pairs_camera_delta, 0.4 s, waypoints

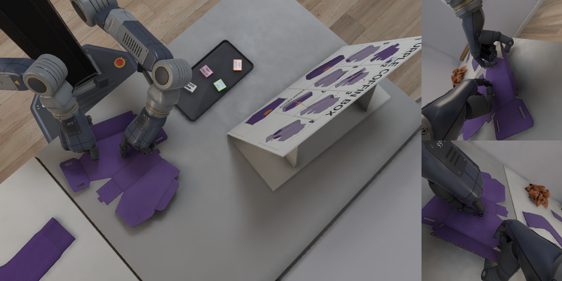R -305 -4 937, -3 13 99, 27 96 -12, 29, tips 16 17 107, 16 77 107, 6 43 74, -10 40 66, -21 39 60. L -167 14 938, 8 51 85, 79 -55 26, 0, tips 33 -78 95, 29 -110 121, 5 -40 64, -10 -38 59, -22 -37 55. Base. Camera 916, 0 -26 -97

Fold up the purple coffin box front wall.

R: position x=+7 y=+15 z=-8 rotation rx=+14.8 ry=-3.6 rz=+1.9 grip=-1 thumb thumb_x=+0 thumb_y=+1 thumb_z=-1 index index_x=+0 index_y=+0 index_z=+0 middle middle_x=+0 middle_y=+0 middle_z=-1 ring ring_x=+0 ring_y=+0 ring_z=+0 little little_x=+0 little_y=+0 little_z=+0 | L: position x=+2 y=-1 z=+13 rotation rx=+2.2 ry=+2.4 rz=-0.3 thumb thumb_x=+0 thumb_y=+0 thumb_z=+0 index index_x=+3 index_y=+18 index_z=+4 middle middle_x=+0 middle_y=+0 middle_z=+1 ring ring_x=+0 ring_y=+0 ring_z=+0 little little_x=+0 little_y=+0 little_z=+0 | base forward=+0 left=+0 turn_left=+0.0
